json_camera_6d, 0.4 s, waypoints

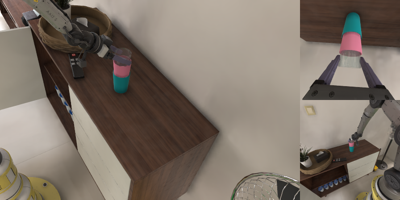R -103 -167 1001, 59 16 79, -53 -67 53, 63. Camera 1089, 13 -68 -72
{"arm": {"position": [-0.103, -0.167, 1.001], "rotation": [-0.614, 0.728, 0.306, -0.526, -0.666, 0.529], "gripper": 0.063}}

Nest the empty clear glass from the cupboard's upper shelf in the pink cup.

{"arm": {"position": [-0.103, -0.167, 1.001], "rotation": [-0.614, 0.728, 0.305, -0.526, -0.666, 0.529], "gripper": 0.080}}
